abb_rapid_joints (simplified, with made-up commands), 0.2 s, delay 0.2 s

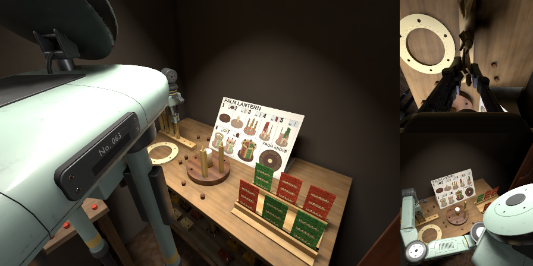R joints -54 107 84 98 72 93 76, 732 29 167, 0 0 -100, 86 -51 0, 17. Torso joints 612. Base. Camera -148 -327 631, 83 21 -52, 20 -98 -7
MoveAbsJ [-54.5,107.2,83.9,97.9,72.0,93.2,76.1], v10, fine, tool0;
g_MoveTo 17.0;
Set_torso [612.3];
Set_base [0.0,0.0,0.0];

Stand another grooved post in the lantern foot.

MoveAbsJ [-54.3,108.8,82.1,96.6,70.3,95.1,76.4], v150, fine, tool0;
g_MoveTo 0.0;
